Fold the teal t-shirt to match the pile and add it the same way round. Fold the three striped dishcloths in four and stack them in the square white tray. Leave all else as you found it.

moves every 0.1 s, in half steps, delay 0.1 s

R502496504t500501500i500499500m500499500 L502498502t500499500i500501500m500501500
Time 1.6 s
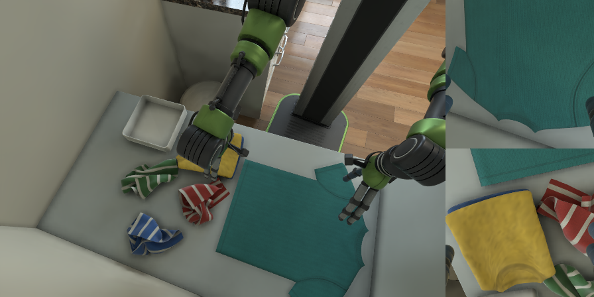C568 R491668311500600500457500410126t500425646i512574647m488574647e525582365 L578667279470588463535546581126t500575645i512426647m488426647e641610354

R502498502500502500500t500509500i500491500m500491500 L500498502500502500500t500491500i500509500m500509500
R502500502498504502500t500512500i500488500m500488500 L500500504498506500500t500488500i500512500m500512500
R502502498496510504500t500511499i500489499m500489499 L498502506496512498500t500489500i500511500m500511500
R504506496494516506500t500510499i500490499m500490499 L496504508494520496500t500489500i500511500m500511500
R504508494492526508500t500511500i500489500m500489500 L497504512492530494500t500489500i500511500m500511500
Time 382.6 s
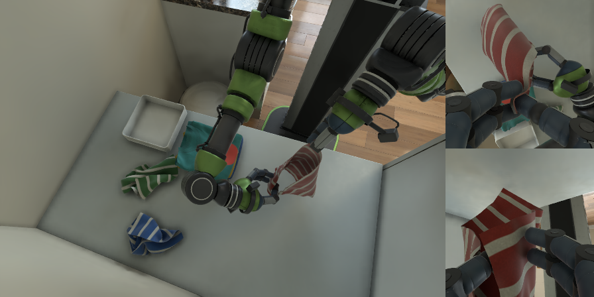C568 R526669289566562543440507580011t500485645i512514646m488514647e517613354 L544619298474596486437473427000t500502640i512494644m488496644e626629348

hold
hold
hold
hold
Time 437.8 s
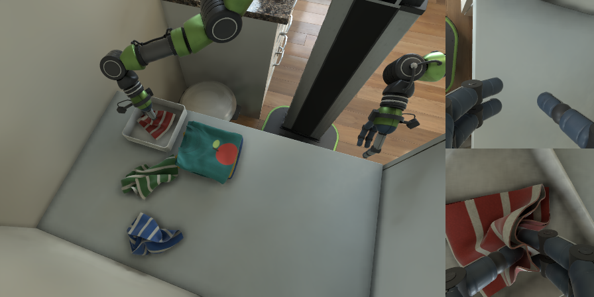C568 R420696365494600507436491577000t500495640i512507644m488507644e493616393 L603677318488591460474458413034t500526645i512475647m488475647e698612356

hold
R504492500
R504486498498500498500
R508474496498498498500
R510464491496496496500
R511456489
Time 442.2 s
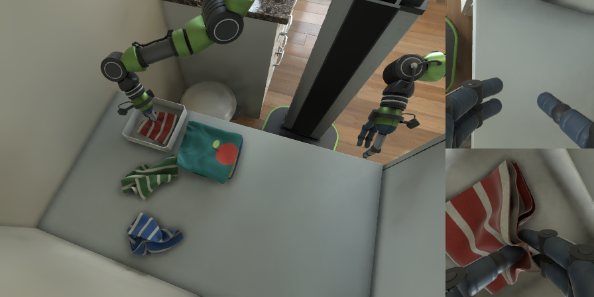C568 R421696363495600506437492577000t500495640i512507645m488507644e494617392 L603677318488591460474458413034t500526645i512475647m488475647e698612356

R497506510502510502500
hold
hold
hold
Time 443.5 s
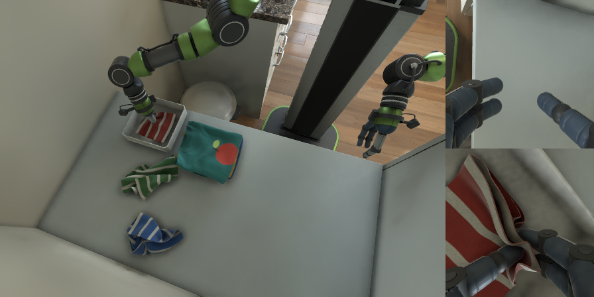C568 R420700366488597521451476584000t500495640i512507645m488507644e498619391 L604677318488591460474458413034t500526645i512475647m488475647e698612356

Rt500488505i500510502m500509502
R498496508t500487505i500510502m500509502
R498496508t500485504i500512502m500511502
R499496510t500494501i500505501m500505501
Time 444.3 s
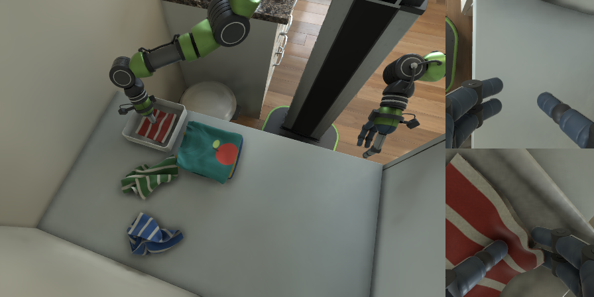C568 R418700368486596524454472584024t500479646i512520647m488520647e498619391 L603677318488591460474458413034t500526645i512475647m488475647e698612356

R499492510
R497488512
R497484514m500501500
R497478514
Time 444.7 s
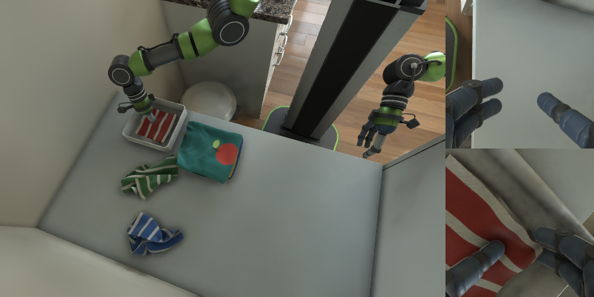C568 R418699369486596524454472584029t500476646i512523647m488522647e498619392 L603677318488591460474458413034t500526645i512475647m488475647e698612356

R497472514
R497464512
R497458510
R496452508
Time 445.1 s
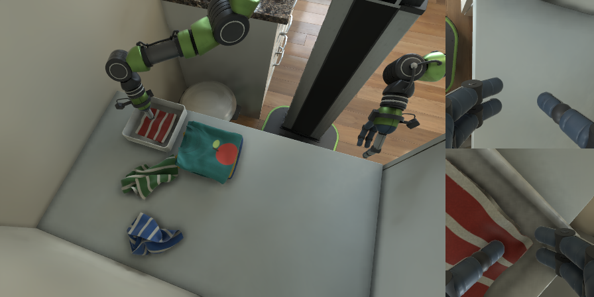C568 R417696371486596524454472584029t500476646i512523647m488523647e498619393 L603677318488591460474458413034t500526645i512475647m488475647e698612356

R500446504
R502446502
R504458500
hold
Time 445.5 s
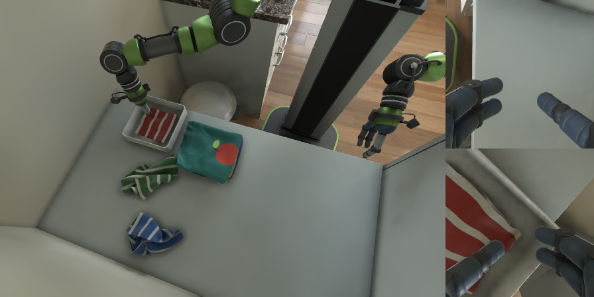C568 R416688372486596524454472584030t500476646i512523647m488523647e499620393 L603677318488591460474458413034t500526645i512475647m488475647e698612356

hold
hold
hold
R498480496494506498500t500497500i500503500m500503500
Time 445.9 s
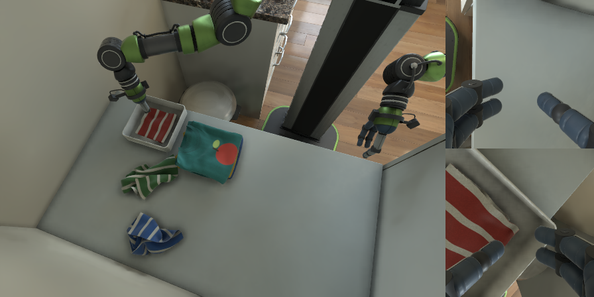C568 R417686372486596524454472584030t500476646i512523647m488523647e500620393 L603677318488591460474458413034t500526645i512475647m488475647e698612356

R495462488486510499500
R491444479478516497500t500489500i500511500m500511500
R488438471472522498500t500487500i500513500m500513500
R486440463472526500500
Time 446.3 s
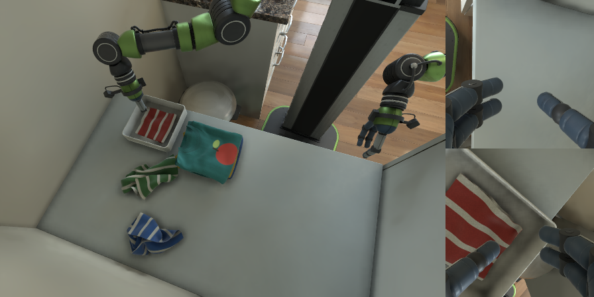C568 R416680370488598518458479588043t500469646i512529647m488529647e499620394 L603677318488591460474458413034t500526645i512475647m488475647e698612356

R485446455472532504500
R483454449474534506500
R485462443476534507500
R485472445480532507500
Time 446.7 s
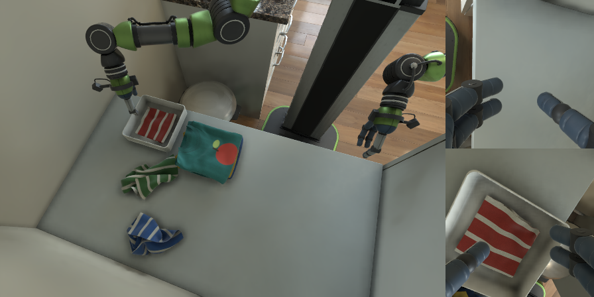C568 R413672362489599505474492596059t500461646i512537647m488537647e499620394 L603677318488591460474458413034t500526645i512475647m488475647e698612356

R487482451482526505500
R490490467488518505500
hold
hold
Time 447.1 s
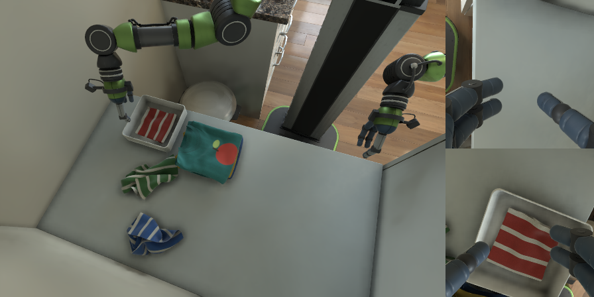C568 R410670355486599499487499599059t500461646i512537647m488537647e500620393 L603677318488591460474458413034t500526645i512475647m488475647e698612356

R502498500
hold
hold
R501498488500498500500t500505500i500495500m500495500
R498500474
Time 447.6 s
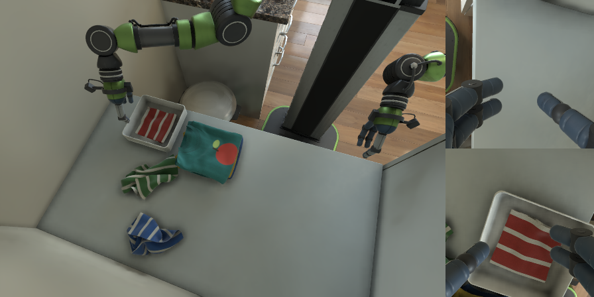C568 R410670354486599498488500599059t500461646i512537647m488537647e500620393 L603677318488591460474458413034t500526645i512475647m488475647e698612356

R495504450500494500500t500505500i500495500m500495500
R494506434500492500500t500504499i500497499m500497499
R493508422500490500500t500511497i500491498m500491498
R497510418500490500500t500501500i500499500m500499500
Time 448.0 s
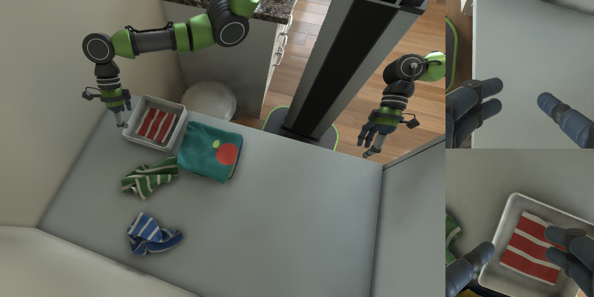C568 R409671347486599498485500599047t500468645i512532647m488532646e498619391 L603677318488591460474458413034t500526645i512475647m488475647e698612356

R499514416498490500500
R501516418498488500500
R503518418500488498500
R507520419500488498500
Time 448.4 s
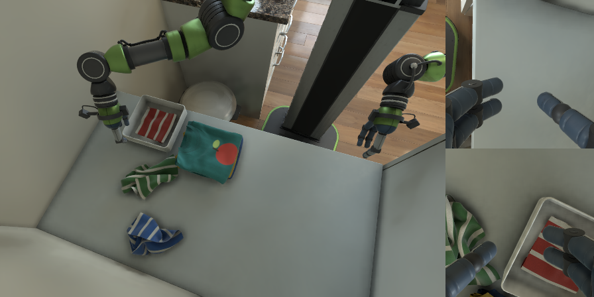C568 R409673334487599497480500598045t500468646i512531647m488531647e494615385 L603677318488591460474458413034t500526645i512475647m488475647e698612356

R511524419500490496500
R515526421500490496500
R516526433500490496500
R513520447500492498500
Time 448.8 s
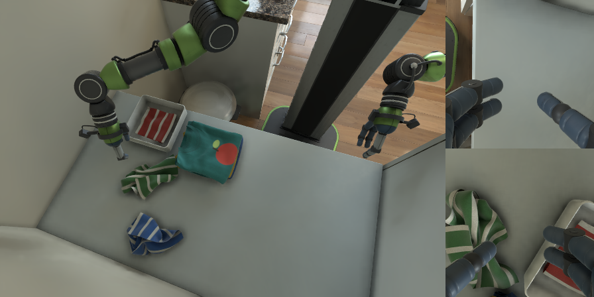C568 R410677321489599497474500597046t500468646i512531647m488531647e489610378 L603677318488591460474458413034t500526645i512475647m488475647e698612356

R510512467
hold
hold
hold
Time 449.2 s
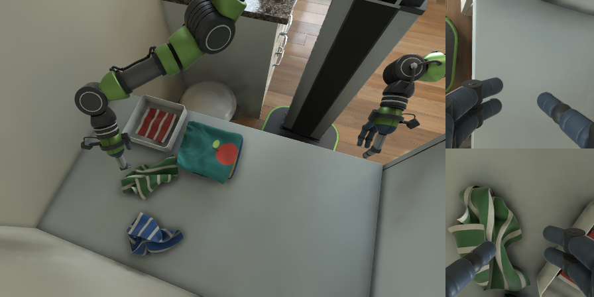C568 R411680316490599497471500596046t500468646i512531647m488531647e487607374 L603677318488591460474458413034t500526645i512475647m488475647e698612356

hold
R495500488498508502500t500503500i500498500m500498500
R486502473494516502500t500510498i500493499m500493499
R477504455492526504500t500504499i500497499m500497499
R473506443488532505500t500510497i500491498m500492498
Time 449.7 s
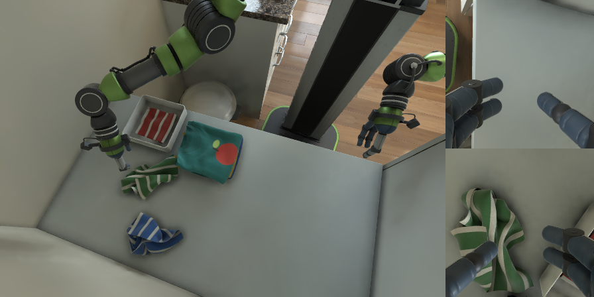C568 R411680314489599496474501597040t500471645i512529647m488529646e487607374 L604677318488591460474458413034t500526645i512475647m488475647e698612356

R470506436488536507500t500496501i500501501m500501501
R468506436486538507500m500502501
R470504440488536507500i500504501
R475504449490530507500
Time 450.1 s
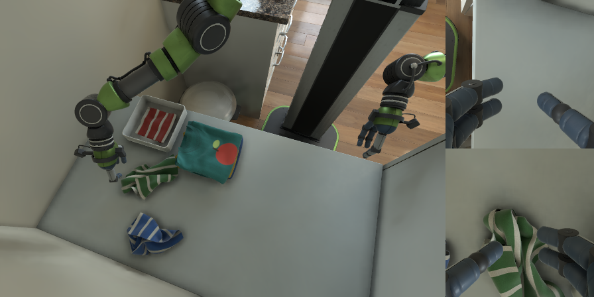C568 R406681305486599493492506599036t500473645i512526647m488526646e484602369 L603677318488591460474458413034t500526645i512475647m488475647e698612356

R482502465492520504500
hold
R498498494498506502500
R502498500
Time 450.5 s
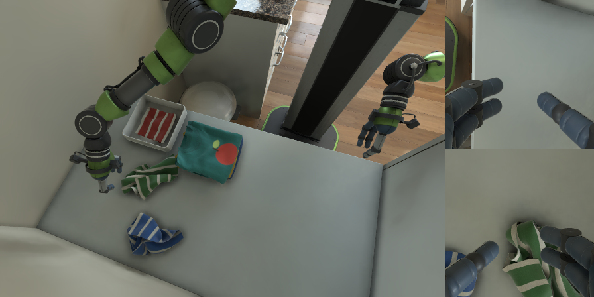C568 R402682298482598491505510599040t500471646i512528647m488527646e480595364 L603677318488591460474458413034t500526645i512475647m488475647e698612356

hold
hold
hold
Re502506502 L502498502
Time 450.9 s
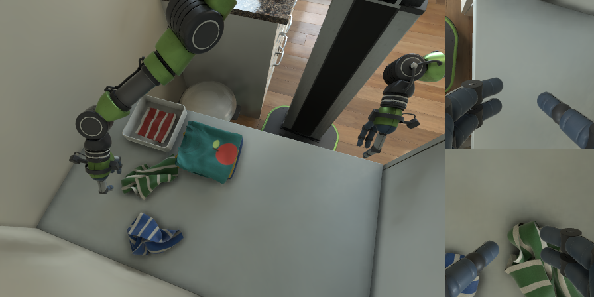C568 R402682298482598491506510599040t500471646i512528647m488527646e480596364 L604677318488591460474458413034t500526645i512475647m488475647e698612356

R502496502e506520504 Le502510502
Re510536507 Le504518502
Re515550509 Le504526502
Re517560511 Le506534502
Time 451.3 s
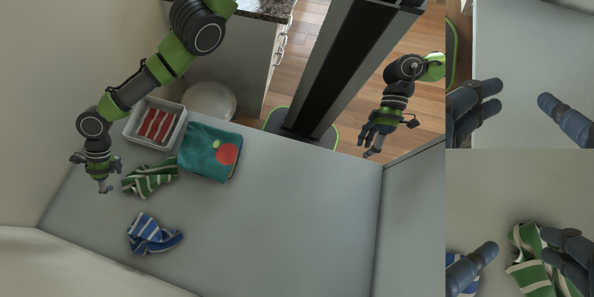C568 R402682298482598491506510599040t500471646i512528647m488528646e481598364 L604677318488591460474458413034t500526645i512475647m488475647e699613356

Re517568511 L502498502e506540502
Re515572509 Le506546502
Re512572507 Le506550502
Re510568507 Le506552504
